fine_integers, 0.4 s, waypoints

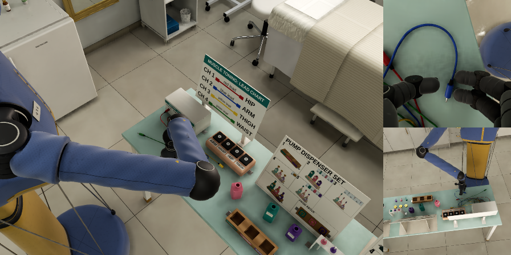R 609 -79 845, 1 3 -100, -100 9 -1, 21, tips 0 -23 159, 15 21 160, -15 21 160. Base. Camera 344 -920 2337, 24 55 -80, 92 -39 0
60906,-7904,84464,-21000,23040,191,2108,0,-2276,15889,1517,2067,15985,-1517,2097,16019,0,0,0

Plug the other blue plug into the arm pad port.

60767,-7804,84299,-20968,23057,203,1584,0,-1826,15688,1517,1767,15885,-1517,1747,15869,0,0,0
